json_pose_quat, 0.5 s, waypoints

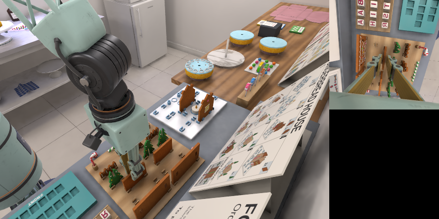R 324 -582 985, 0 0 -100, 1 100 0, 18. Base. Camera 178 -880 1494, 52 53 -67, 67 -74 -6
{"arm": {"position": [0.324, -0.582, 0.985], "rotation": [0.000, -0.007, -1.000, 0.000], "gripper": 0.018}, "base": [0.000, 0.000, 0.000]}

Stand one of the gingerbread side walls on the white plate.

{"arm": {"position": [0.324, -0.582, 0.974], "rotation": [0.001, -0.007, -1.000, 0.002]}}
